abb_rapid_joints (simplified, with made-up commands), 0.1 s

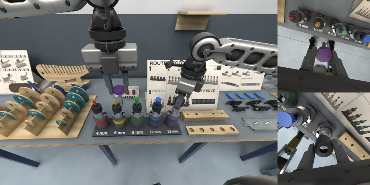R joints 100 65 -89 126 -81 95 -163, 347 -238 182, 1 0 -100, 71 -71 0, 41. L joints 115 15 -86 101 -64 95 -100, 345 -4 287, 0 0 -100, -14 -99 0, 33. Torso joints 432. Base. Camera 122 -18 463, 73 -16 -66, -21 -98 0
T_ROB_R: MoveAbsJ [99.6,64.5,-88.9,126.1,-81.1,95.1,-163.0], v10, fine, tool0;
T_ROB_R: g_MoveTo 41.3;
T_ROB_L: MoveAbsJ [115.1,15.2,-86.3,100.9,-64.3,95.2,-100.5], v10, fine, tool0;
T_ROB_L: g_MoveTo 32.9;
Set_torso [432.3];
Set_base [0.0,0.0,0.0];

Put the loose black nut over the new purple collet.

T_ROB_R: MoveAbsJ [99.1,64.7,-89.2,126.3,-81.7,94.7,-163.5], v20, fine, tool0;
T_ROB_R: g_MoveTo 31.3;
T_ROB_L: g_MoveTo 22.9;
